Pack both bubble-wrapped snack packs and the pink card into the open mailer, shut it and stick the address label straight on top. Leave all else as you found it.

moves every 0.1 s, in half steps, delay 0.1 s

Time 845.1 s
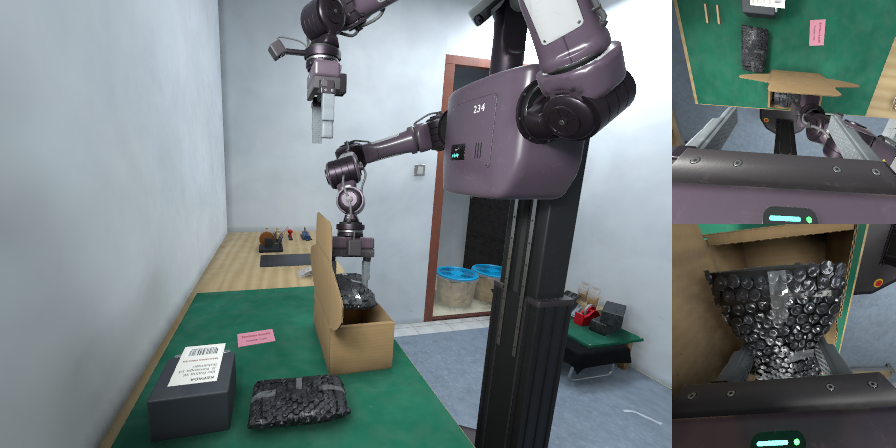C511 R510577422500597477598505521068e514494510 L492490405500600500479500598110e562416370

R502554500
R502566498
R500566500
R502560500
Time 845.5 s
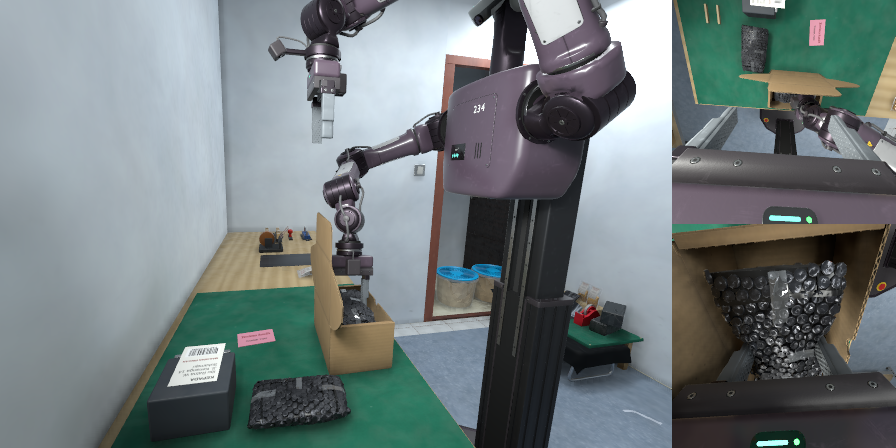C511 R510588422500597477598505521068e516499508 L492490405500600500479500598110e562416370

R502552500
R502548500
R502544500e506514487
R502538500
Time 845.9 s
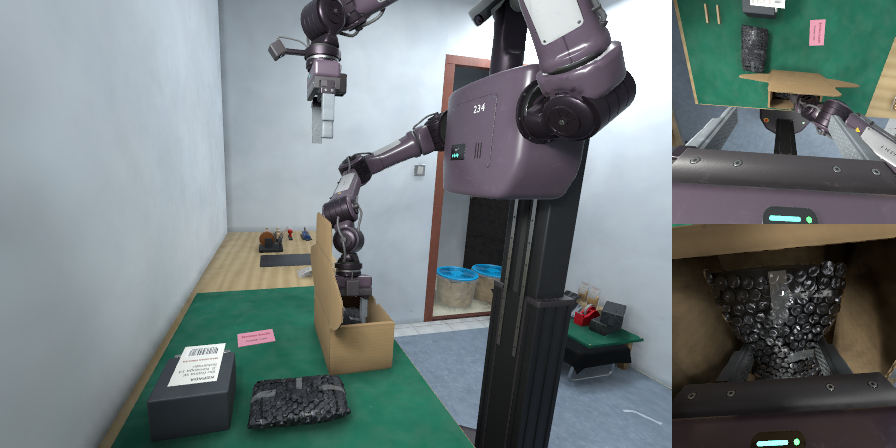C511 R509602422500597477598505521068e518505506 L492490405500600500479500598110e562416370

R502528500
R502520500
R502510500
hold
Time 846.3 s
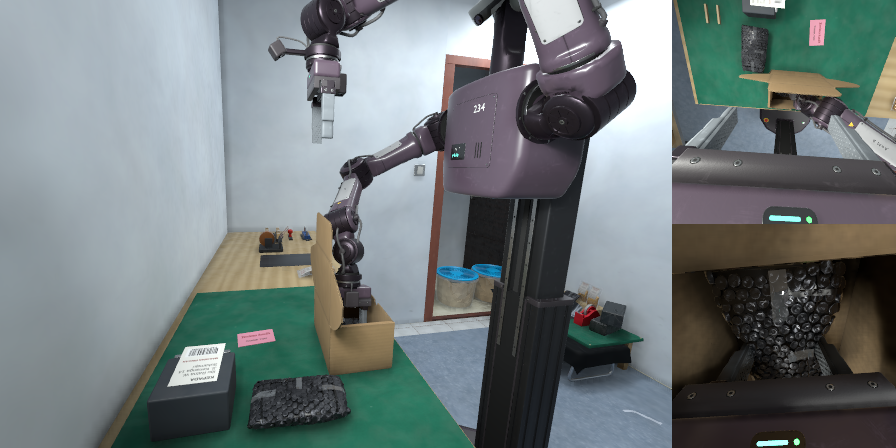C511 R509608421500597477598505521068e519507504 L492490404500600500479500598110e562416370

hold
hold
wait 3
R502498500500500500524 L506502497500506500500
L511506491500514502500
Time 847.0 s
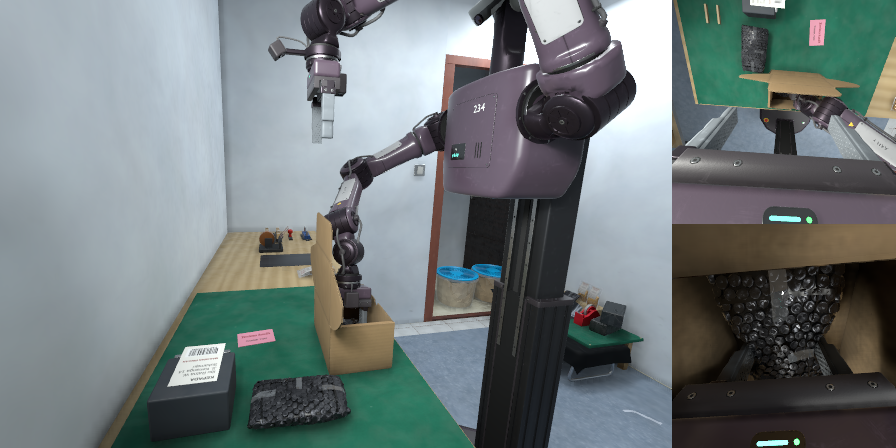C511 R509608422500597477598505521068e519508504 L492490404500600500479500598110e562416370

R504490500 L518512484500524502500
R506478501 L523518478500534502500
R506460501 L525522473498536504500
R506444501 L525522473498538504500
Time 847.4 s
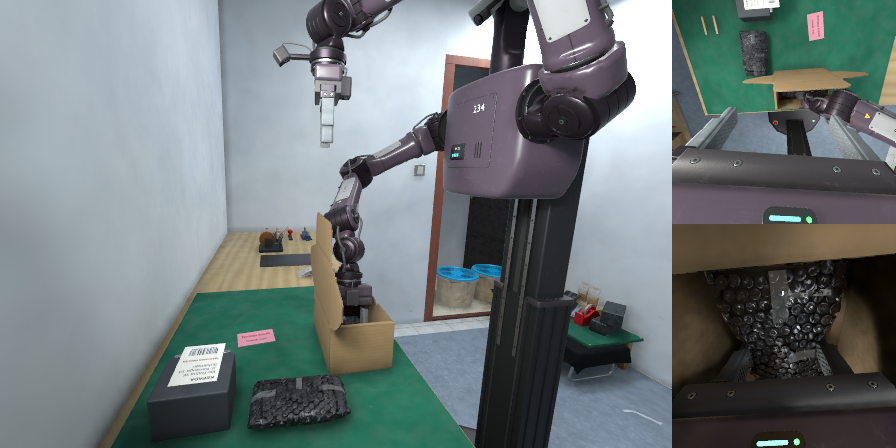C511 R510606422500597477598505521076e519507505 L495493401499600500497500600110e564415365

R508432503 L523524472498538502500
R512424503500498500500 L521526472498536502500e514500479
R510412503500496500500e485458510 L519526472498536502500e513504477
R513408510502492500500 L519526472498538502500e502516468
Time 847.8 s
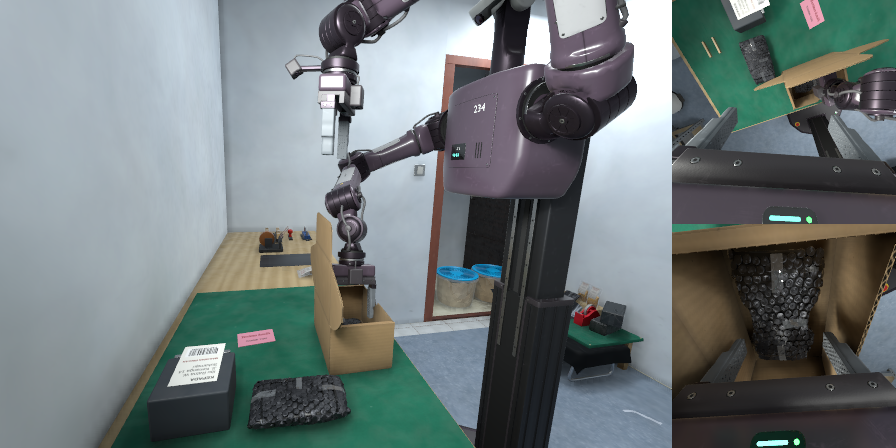C511 R511592422500597477597505522092e517501509 L500498395497600499526502596110e569415358

R520422536502482502500 L517530470498538502500
R525442565502472502500 L515530472498536502500
R524464587502466502500 L515530474498536500500e499520474
R525484597502466504500 L513530475498538500500e495524471
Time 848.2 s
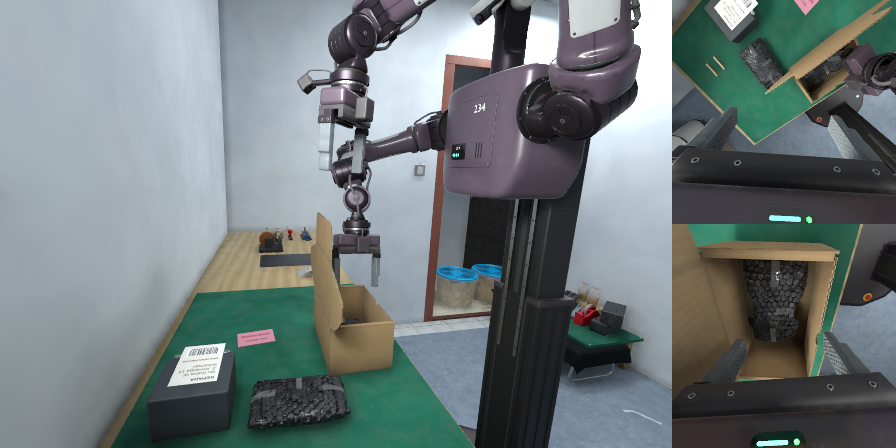C511 R515574430501598478594507534092e516492518 L503505388495600498553504585110e571418350

R523494597502466504500 L509534473496536502500e495524473
R521494595500466504500 L507534471496536502500e493528473
R518494593500466504500 L505536470498538500500
R514496590500466504500 L503536470498538500500e492526479
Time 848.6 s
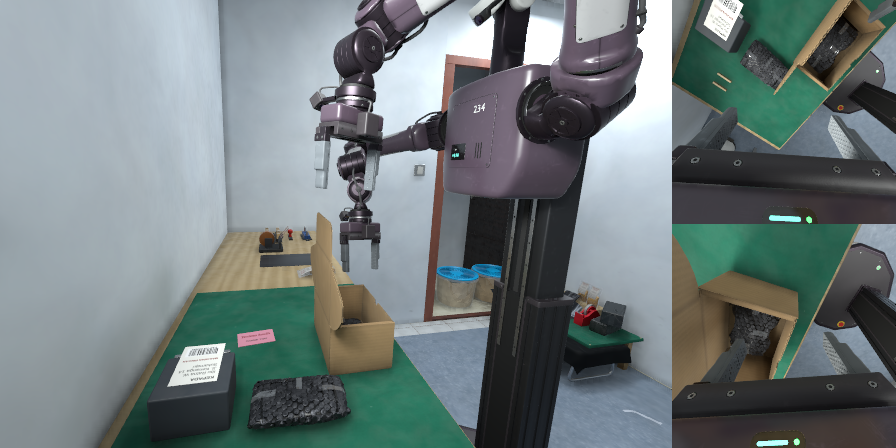C511 R520572451504598479581510558092e524487537 L505513382494600498575506566110e571424343

R512494586498466504500 L501538470496536500500e488530479
R510494576498468504500 L499538472498536500500e488534479
R506496555498476504500 L497538472498538500500e488536481
R502496532498486502500 L495540471496538500500e487530487
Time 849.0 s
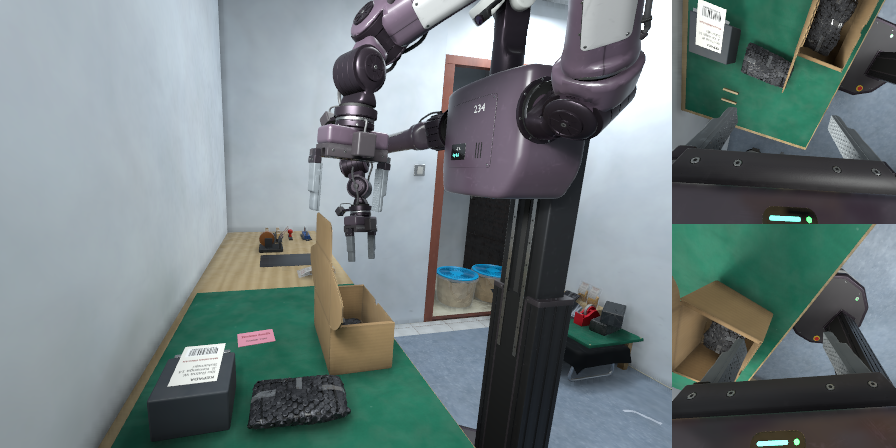C511 R522571470506597478563513576092e537482553 L505522375494600498591506541110e570430338

R501496512500494502500 L491542473498536500500e485532486
R502498502 L491542473498536500500e485532486
R502500498 L491542473498536500500e483536488
L489542477498538500500e483534492
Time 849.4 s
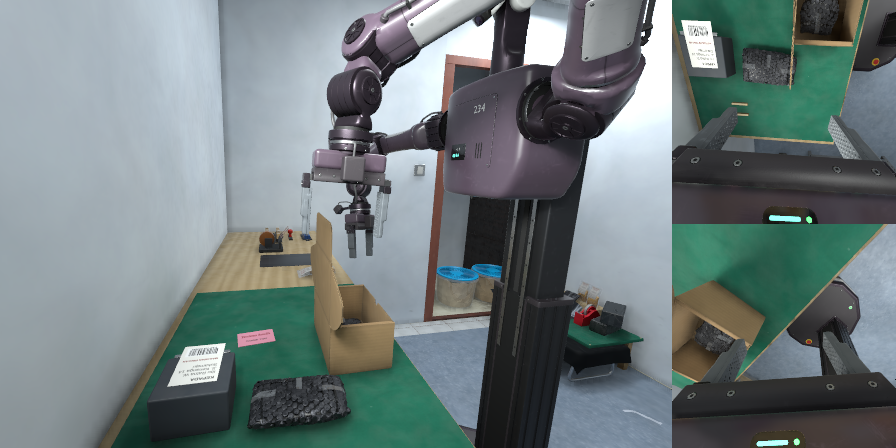C511 R522570475506597478558515580092e541481557 L503531369494600498599506513110e568437334

L488544479498538500500e480532498
L486544478496536500500e480536498
L484544482498536498500e478538500
L484546484498538498500e476540501
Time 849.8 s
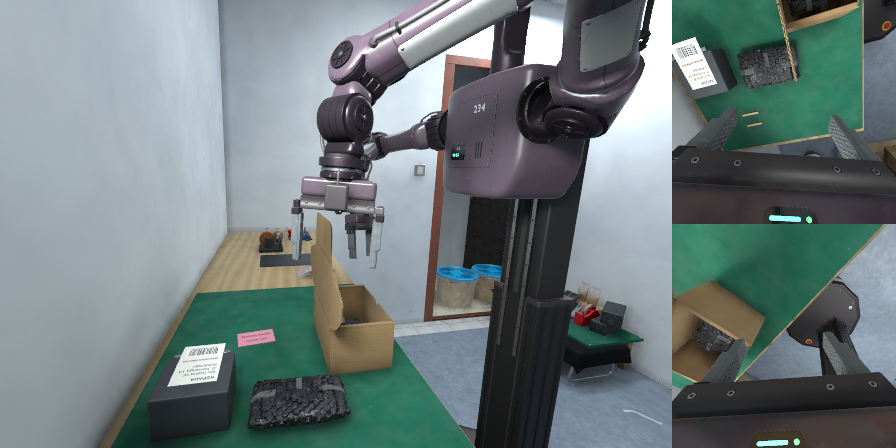C511 R522570475506597478558515580092e541481557 L499541364495600498599505484110e564445332

L482546484498538498500e475538505
L481548486498538498500e475540507
L481548492500538498500
L480548496500536498500e470532519
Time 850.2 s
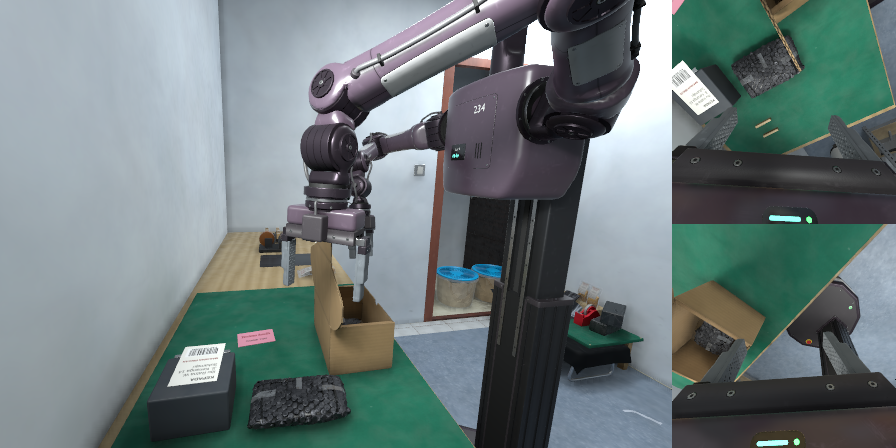C511 R522570475506597478558515580092e541481557 L495552361497600498590502456110e559453333

L480548500498536498500e468542520
L479552506498538496500e465538528
L479552512500538496500
L480550518500536496500
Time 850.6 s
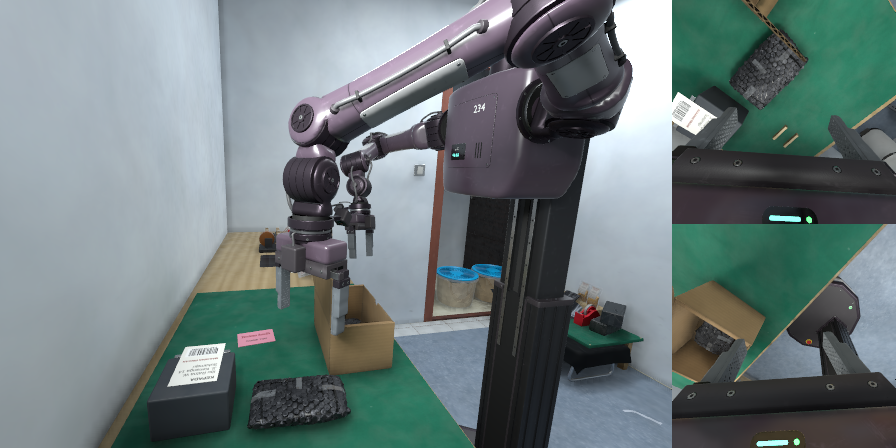C511 R522570475506597478558515580092e541481557 L490564361499600498573499432110e553461337

L483548524502536496500e468542537
L487550525502536496500
L491552525503536494500
L493552525503538494500e471548547
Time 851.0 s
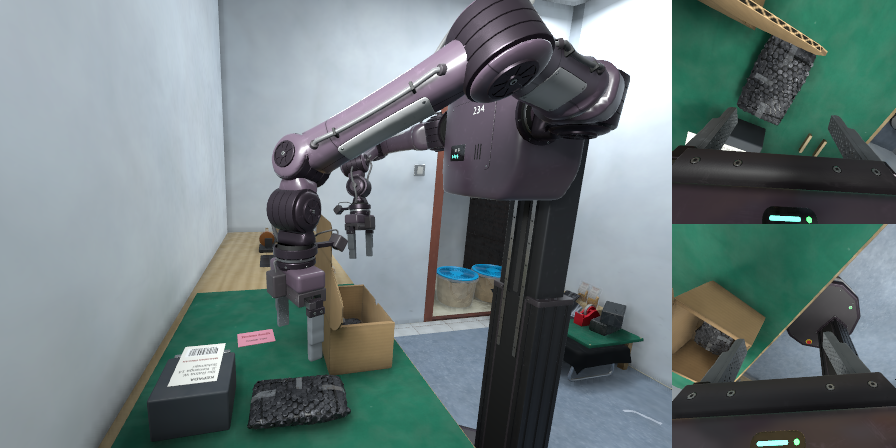C511 R522570475506597478558515580092e541481557 L485576365503600499551498414110e546469345

L500556522505536494500
L504558517505534494500
L505544509504526496500e488544531
L504528502502516498500e498534520
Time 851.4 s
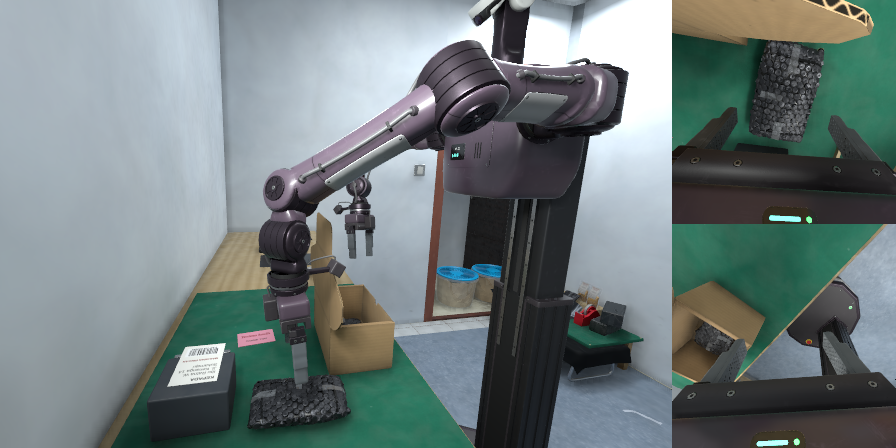C511 R522570475506597478558515580092e541481557 L484588370508600501524499403110e540478355

L504514498502508500500
hold
L504498498
hold
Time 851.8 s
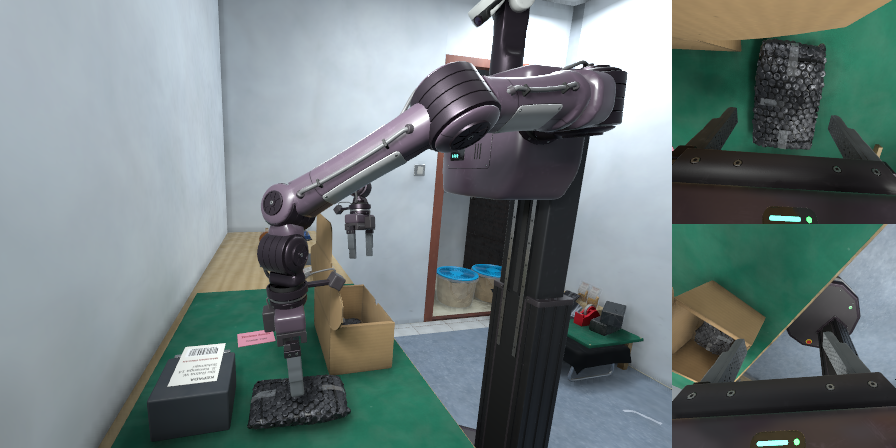C511 R522570475506597478558515580092e541481557 L484592371509600502517500401110e540482356

hold
hold
L506498499
L506498497
L506498497
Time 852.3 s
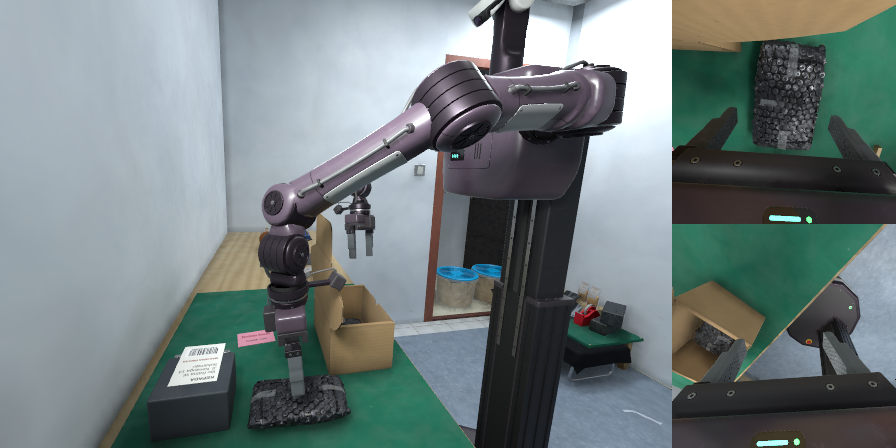C511 R522570475506597478558515580092e541481557 L484592371509600502517500401110e540482356

hold
hold
hold
L506512499500502500500
L508526499
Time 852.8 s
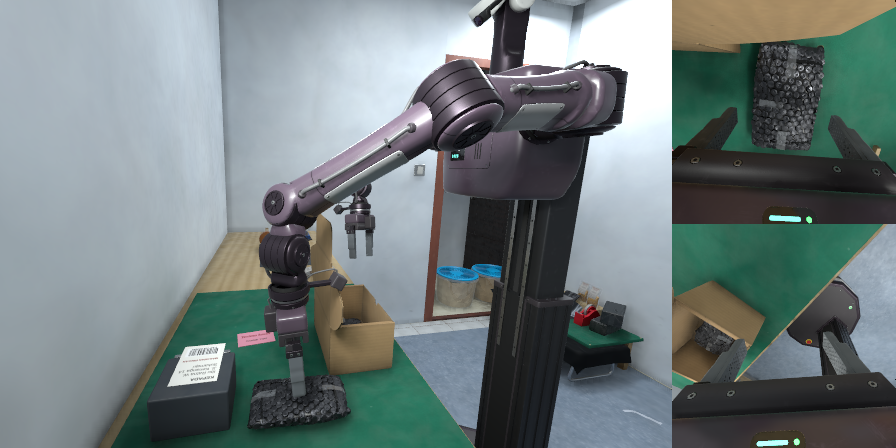C511 R522570475506597478558515580092e541481557 L485592371509600502517500401110e541482355

L510540497500502500500
L510548497
L510550499
L508544501e503546527
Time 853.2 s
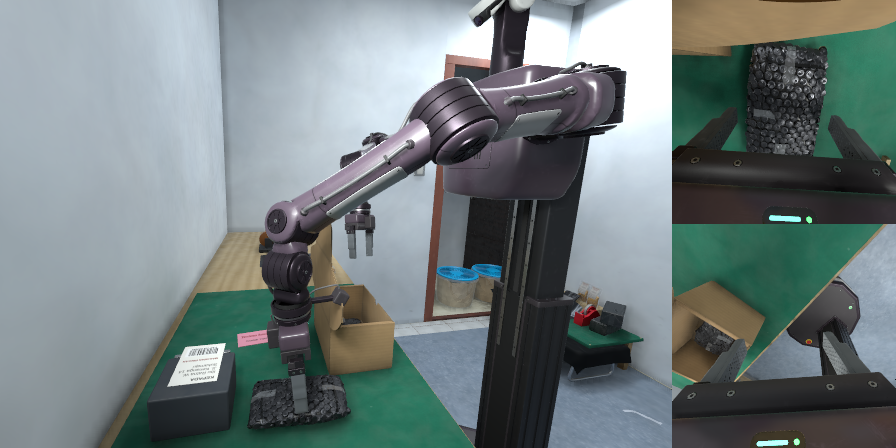C511 R522570475506597478558515580092e541481557 L486601370509600502515500401110e540488358

L506534501e503540525
L506524501e502528522
L504510498
hold
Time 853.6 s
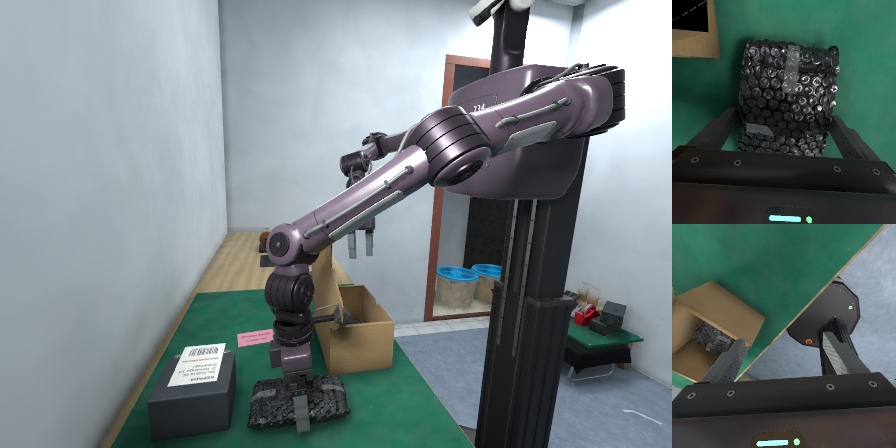C511 R522570475506597478558515580092e541481557 L487609371510600502515500401110e541495362

L504498498
hold
L504498498500502500460
L504498500500502500460
L504498500500500500460
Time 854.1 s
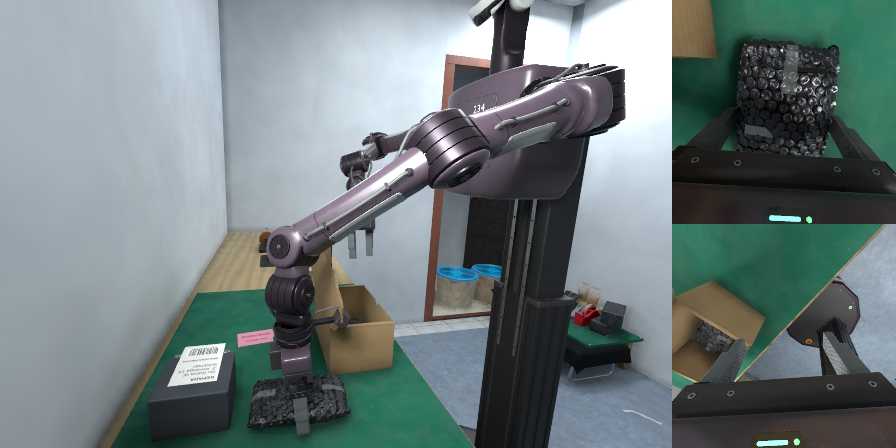C511 R522570475506597478558515580092e541481557 L487610371509600502515500401110e541495362

hold
hold
hold
hold
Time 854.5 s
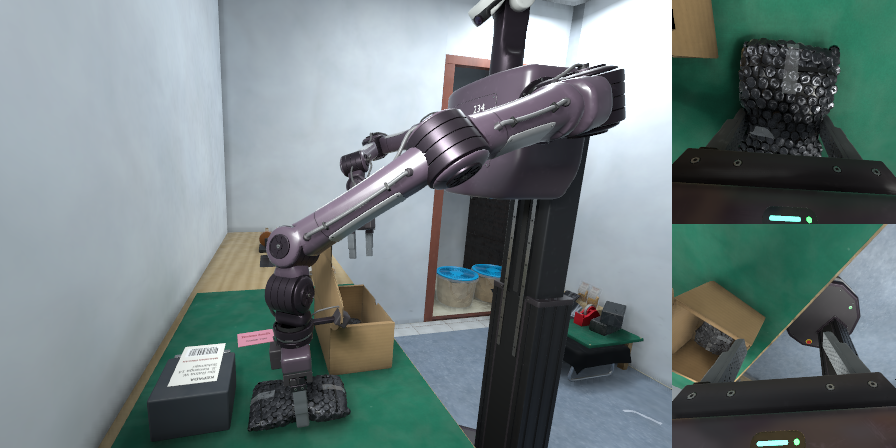C511 R522570475506597478558515580092e541481557 L487610371509600502515500401075e541495362

L504498498500500500497
hold
hold
hold
hold
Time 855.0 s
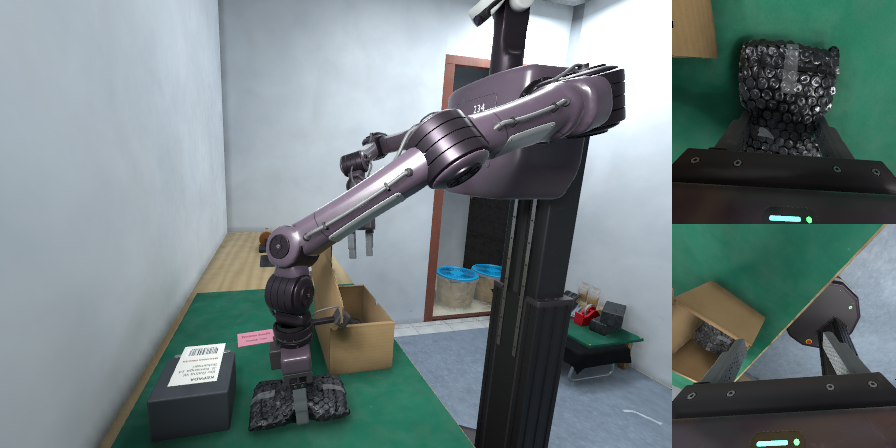C511 R522570475506597478558515580092e541481557 L487610371510600502515500401071e541495362

hold
L504490498
L504478496500498500500
L512458485502492500500
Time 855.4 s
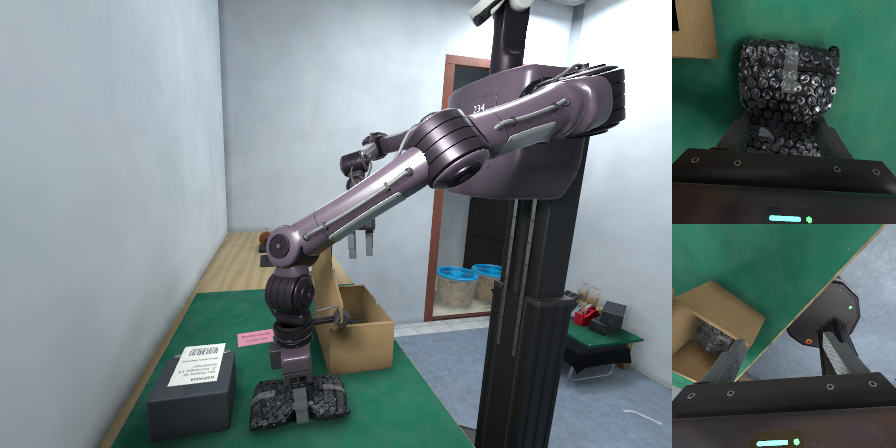C511 R522570475506597478558515580092e541481557 L487609371510600502515500401069e541495362

L522444468502484498500
L536446446504476496500
L550456431505468494500
L563460427505464494500
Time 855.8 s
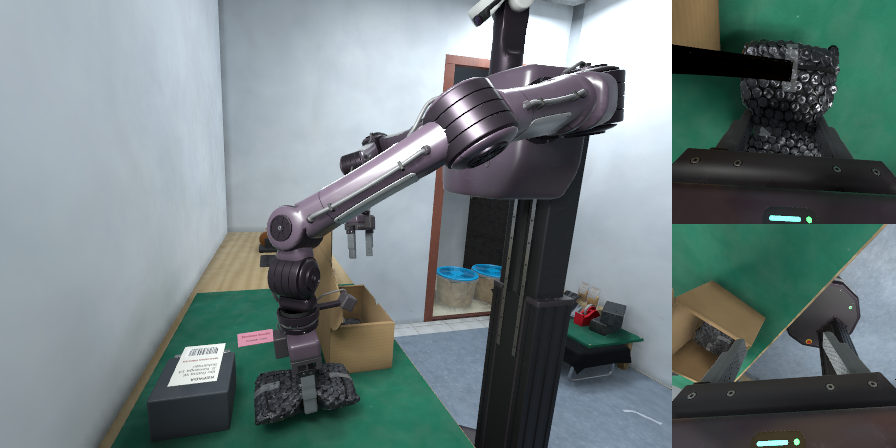C511 R522570475506597478558515580092e541481557 L491599364510599504526502404069e545487349

L570458433505464494500
L580456453503464494500
L585454477502466496500
L587456510500466496500
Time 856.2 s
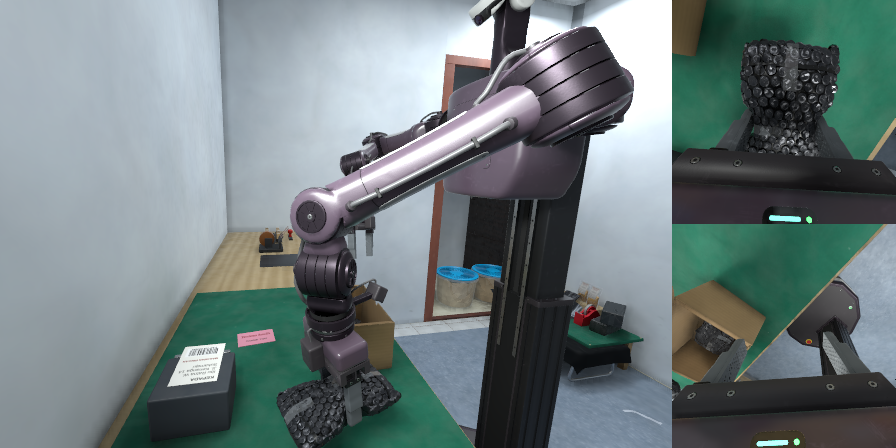C511 R522570474506597478558515580092e541481557 L506590350512599510552503415069e560481330

L584456538501464494500e559482460
L576460561500466496500e545486473
L566466576498466496500
L555470585498466496500
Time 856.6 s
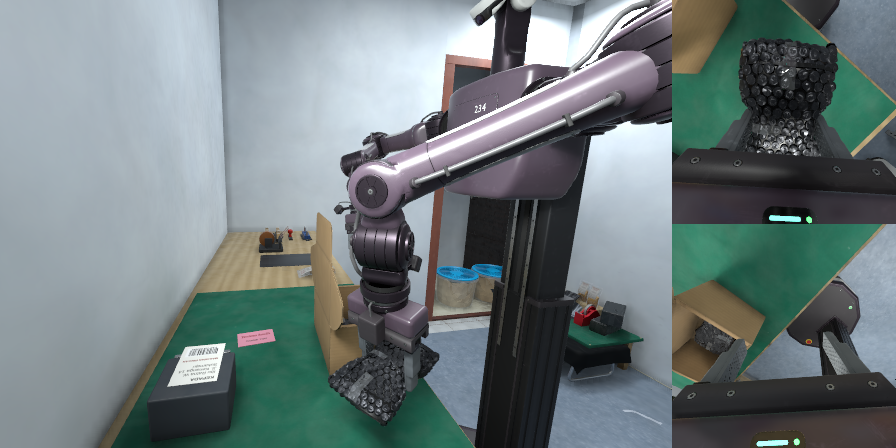C511 R522570474506597478558515580092e541481557 L524580357511598514573501432069e575477319

L544472590498466498500
L533474596498464498500
L523478601498464498500
L509482602498466500500e444504530
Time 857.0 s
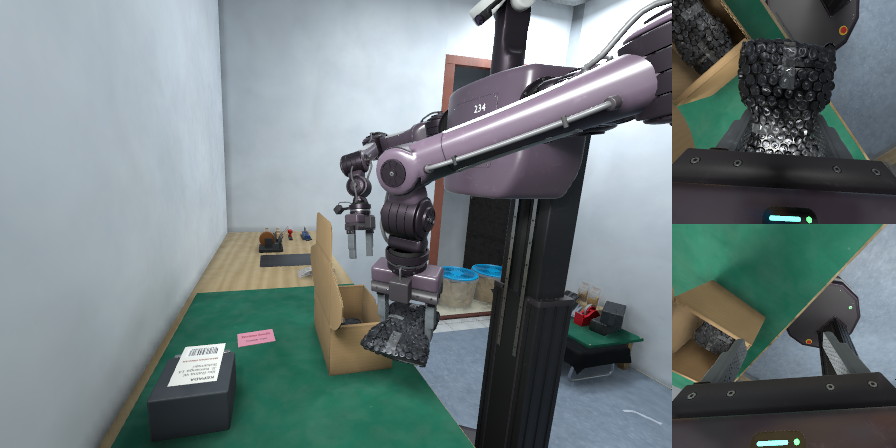C511 R522570474506597478558515580092e541481557 L534574377509599515589499454069e576478319

L495484602498466502500
L475486598496464502500
L459492592496464502500
L444498586496464504500
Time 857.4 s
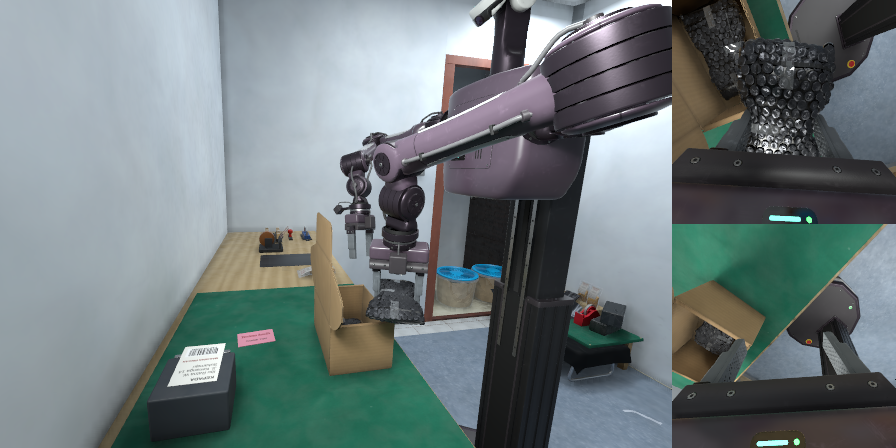C511 R522570475506597478558515580092e541481557 L532571399504599514598499479069e562480328

L437502577495466506500
L430508569497466508500
L433516557497468508500e453510573
L452520537497476506500
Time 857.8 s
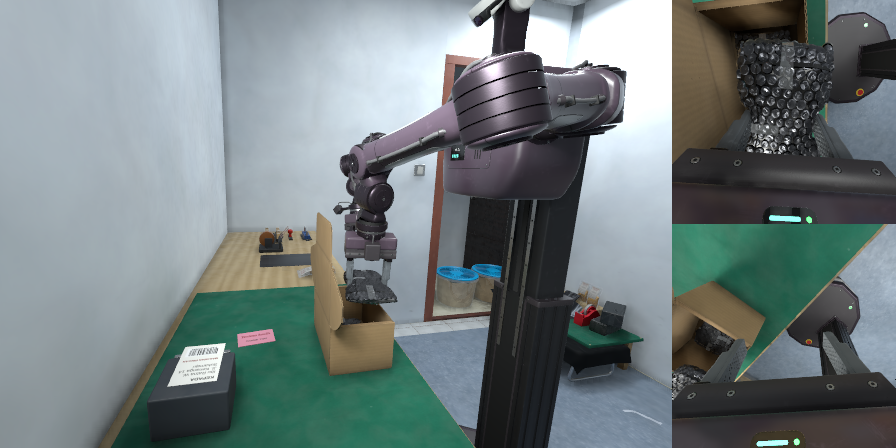C511 R522570475506597478558515580092e541481557 L517572417497599510600502506069e547484344

L472520517498484504500
L492512503500492504500
L500502498
hold
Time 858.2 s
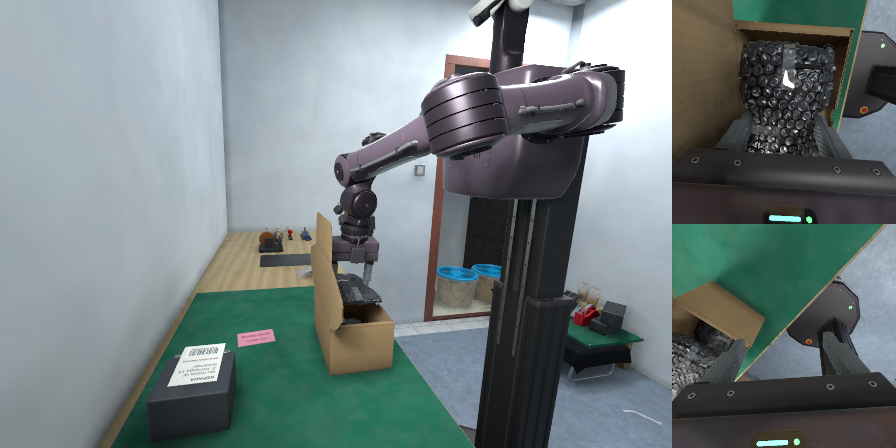C511 R522570475506597478558515580092e541481557 L510576423493599508598505520069e542486353

L502498498500500500500
hold
hold
L502514498
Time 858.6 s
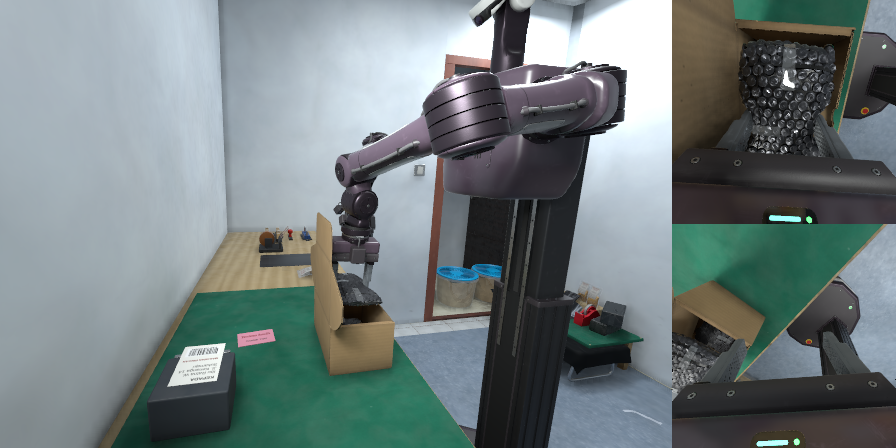C511 R522570475506597478558515580092e541481557 L510576423493599508598505520069e543486353

L502532496
L502548496
L502556498
L504556500
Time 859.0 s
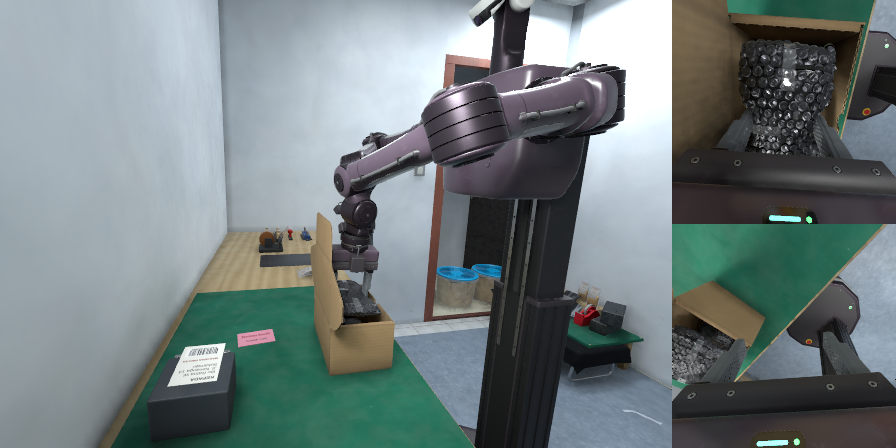C511 R522570475506597478558515580092e541481557 L509583422493599508598505520069e543489353

L502550500
L502544498
L504536498
L502526498
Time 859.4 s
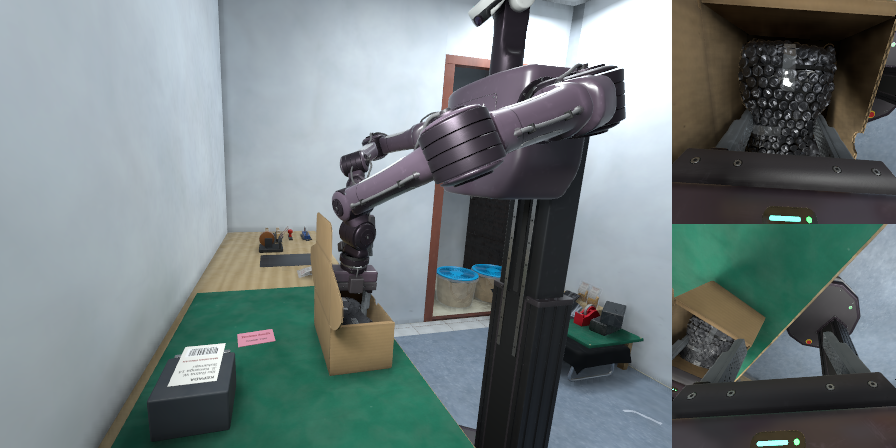C511 R522570475506597478558515580092e541481557 L509593423493599508598505520069e544495356

L502520498
hold
L502500498
hold
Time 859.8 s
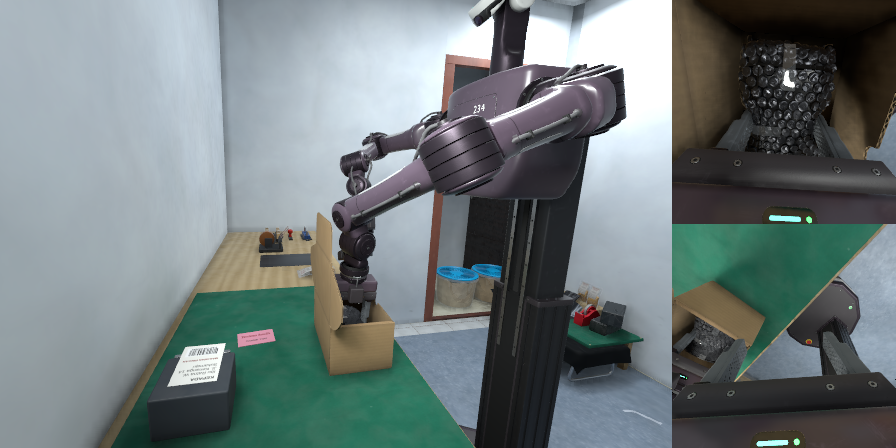C511 R522570475506597478558515580092e541481557 L509599423493599508598505520069e544498357

hold
hold
L502498498500500500523
hold
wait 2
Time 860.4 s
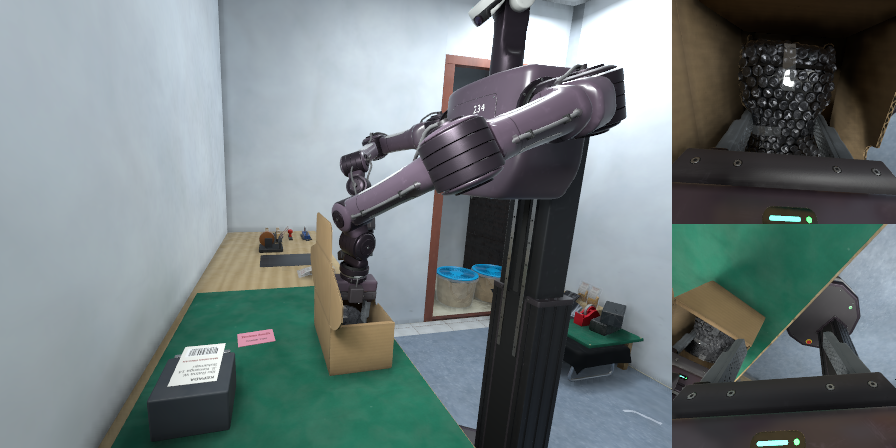C511 R522570475506597478558515580092e541481557 L509599423493599508598505520069e544498357

hold
hold
L504496498
L506486499e496488500
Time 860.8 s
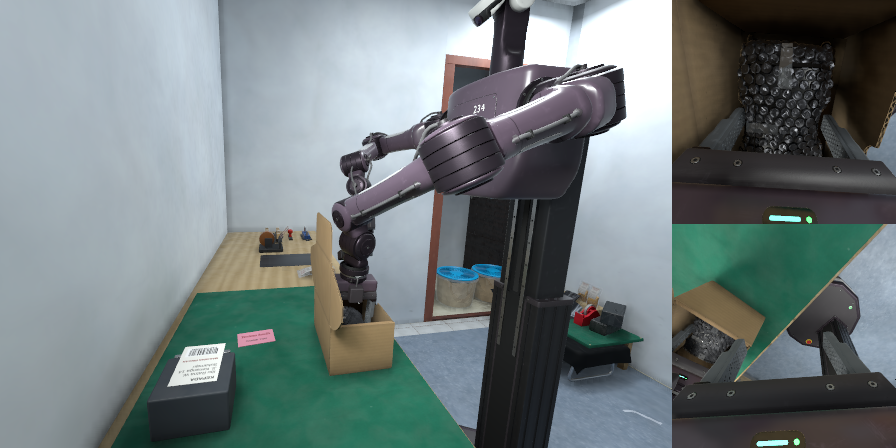C511 R522570475506597478558515580092e541481557 L510599423493599508598505520092e544498357

L506470499
L508452501
L514434502
L516418500502502500500
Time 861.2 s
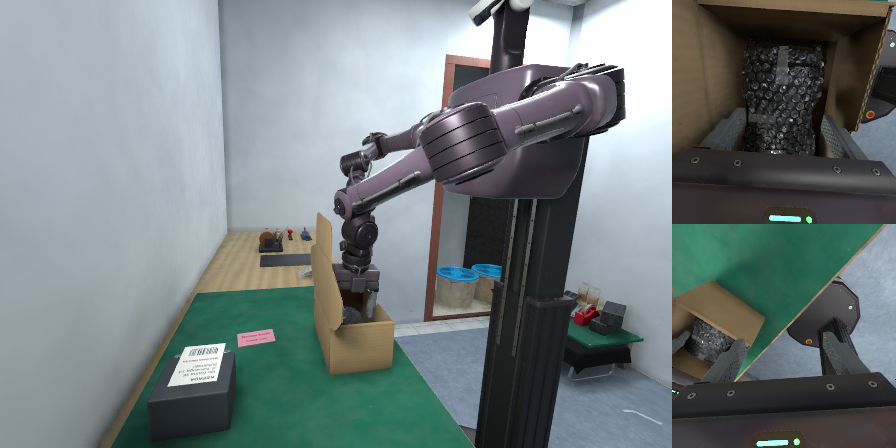C511 R522570475506597478558515580092e541481557 L511591423493599508598506520092e543494355

L525414495506506503500
L540420484511510507500e527462439
L550434465515512508500
L552452446517514506500
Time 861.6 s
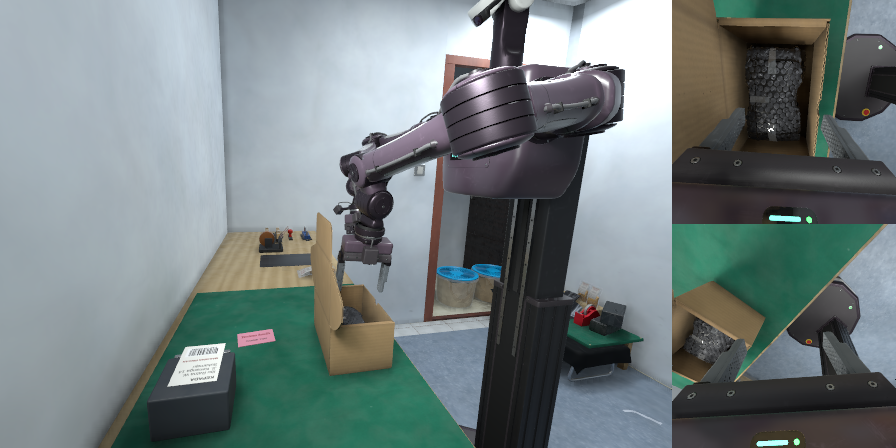C511 R522570475506597478558515580092e541481557 L517573421489598514599509515092e547486346

L545470443516514502500
L529482457514510500500
L517492476508506499500
L507498491
